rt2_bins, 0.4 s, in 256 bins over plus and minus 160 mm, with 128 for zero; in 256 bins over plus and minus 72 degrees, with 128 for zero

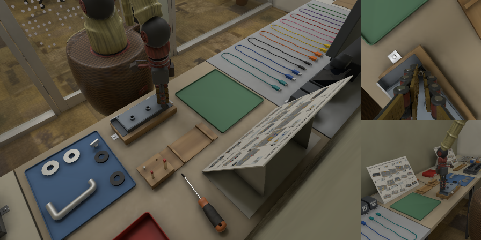R 425 -100 889, 0 -1 -100, 69 -73 1, 7. Base. Camera 826 -517 1479, -39 50 -77, 80 60 -1

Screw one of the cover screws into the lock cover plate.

0 127 132 128 129 128 39 255 128 128 128
